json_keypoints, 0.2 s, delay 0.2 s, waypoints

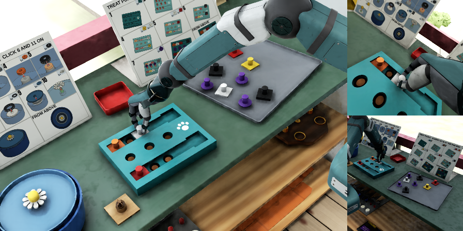R 648 383 873, -12 23 -96, 98 18 -8, 7, tips 15 31 125, 16 62 126, 6 44 69. Camera -222 764 1785, 63 -36 -68, -57 -82 -9
{"arm": {"points": [662.7, 355.3, 988.5, 634.8, 380.9, 873.8, 661.6, 385.8, 871.7], "thumb": [15.4, 30.9, 124.9], "index": [15.6, 62.2, 125.9], "middle": [6.1, 44.2, 68.7]}}

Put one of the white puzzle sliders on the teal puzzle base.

{"arm": {"points": [662.2, 389.4, 987.0, 637.8, 419.8, 873.1, 657.4, 423.4, 871.6], "thumb": [16.0, 37.1, 122.8], "index": [16.1, 56.7, 124.0], "middle": [6.0, 44.0, 69.3]}}
